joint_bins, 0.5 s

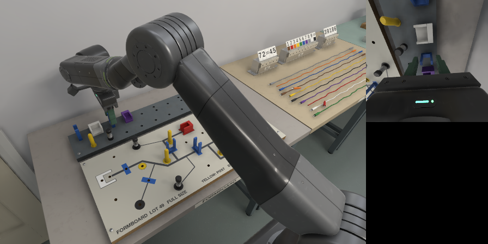R joints -20 66 41 0 73 111, 742 184 41, 0 0 -100, 100 -1 0, 46. Torso joints 434. Base. Camera 100 306 591, 60 -41 -69, -55 -83 2

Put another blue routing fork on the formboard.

128 130 129 128 126 128 15 128 128 128 128
